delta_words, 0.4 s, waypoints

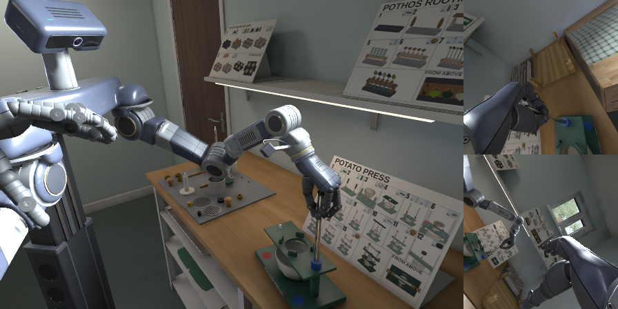R -196 136 310, 70 71 10, 49 -58 66, 96, tips 15 -12 123, 21 106 124, 4 106 125, -13 107 122, -28 104 102. L 184 394 594, -1 100 2, -73 -2 68, 0, tips 19 -41 124, 23 -52 124, 6 -59 124, -10 -42 57, -22 -41 51. Base. Camera 675, -2 37 93, 100 6 0

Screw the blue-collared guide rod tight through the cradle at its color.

R right 1 tipaway 0 L right 2 down 1 away 1 tipnear 1 cw 27t498485494i498508497m500507497r499499499l500499499 B500500500
